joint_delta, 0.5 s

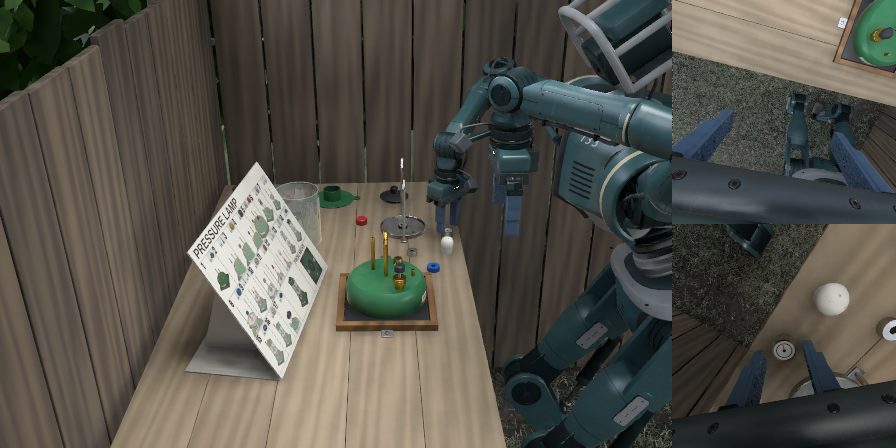R joints 97 66 -116 126 -99 73 -75, 348 -263 37, 0 0 -100, 69 72 0, 42. L joints -8 126 37 119 -46 93 -135, 314 273 332, 0 0 -100, 0 -100 0, 110. Torso joints 351. Base. Camera 536 1389 881, 5 -89 -45, -100 -3 -4

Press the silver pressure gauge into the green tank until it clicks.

R471491490488472475506495 B500500500
